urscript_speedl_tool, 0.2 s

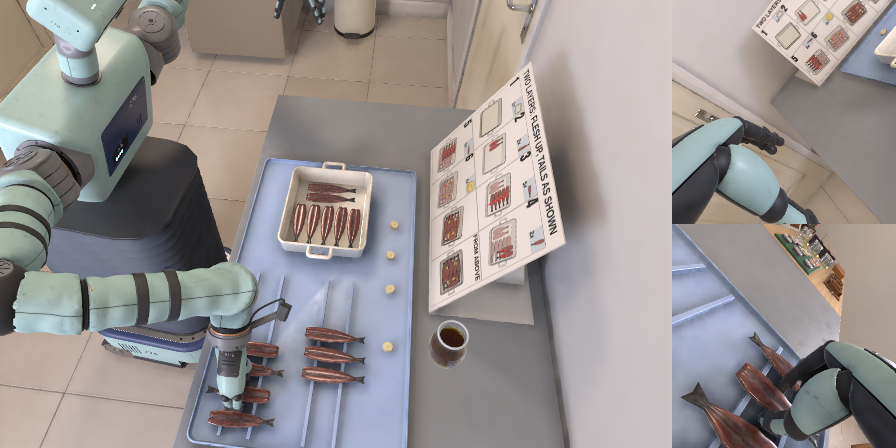R -159 809 243, 0 100 0, -13 0 -99, 12, tips 13 22 105, 13 57 106, 5 37 61. L -87 602 1015, 0 100 0, -98 0 20, 81, tips 13 10 103, 18 -89 104, 3 -90 105. Base. Camera 827, 0 81 59, 100 0 0

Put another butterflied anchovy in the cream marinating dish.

speedl(in_tool([0.001, 0.001, -0.034, 0.00, 0.00, 0.00]), a=5) # right
rq_move(255) # right
set_thumb([0.000, 0.006, -0.001]) # right
set_index([0.000, 0.000, 0.000]) # right
set_middle([0.000, -0.001, -0.006]) # right
speedl(in_tool([0.000, 0.000, 0.000, 0.00, 0.00, 0.00]), a=5) # left
rq_move(0) # left
set_thumb([0.000, 0.000, 0.000]) # left
set_index([0.000, 0.000, 0.000]) # left
set_middle([0.000, 0.000, 0.000]) # left
set_base([0.000, 0.000, 0.00])
